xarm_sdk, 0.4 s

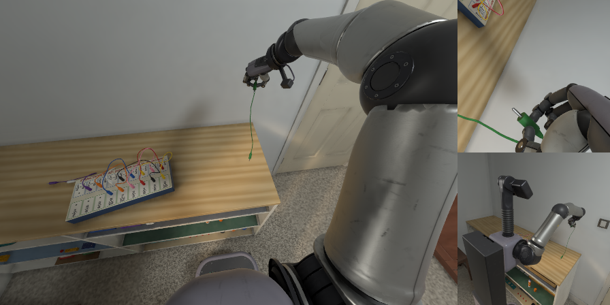R 623 -175 391, 38 -17 -91, 42 91 0, 1, tips 14 29 89, 16 47 91, 6 38 53, -8 36 47. Base. Head -8 52. Camera 125 -12 672, 61 -8 -79, -14 -99 0
arm.set_servo_cartesian([622.6, -174.7, 390.6, 179.8, 24.8, 155.1])
arm.set_gripper_position(10)
arm.move_thumb(14.5, 28.7, 89.3)
arm.move_index(16.2, 46.5, 91.3)
arm.move_middle(5.6, 37.9, 53.0)
arm.move_ring(-8.2, 35.7, 47.1)
base.move(0.0, 0.0, 0.0)
head.move(-8.0, 52.1)

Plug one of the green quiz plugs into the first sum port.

arm.set_servo_cartesian([622.7, -176.0, 390.3, 179.8, 24.8, 155.1])
arm.set_gripper_position(0)
arm.move_thumb(16.7, 43.9, 81.1)
arm.move_index(18.5, 31.6, 80.3)
arm.move_middle(5.6, 37.9, 52.9)
arm.move_ring(-8.2, 35.3, 47.5)
base.move(-0.1, 8.5, 0.1)
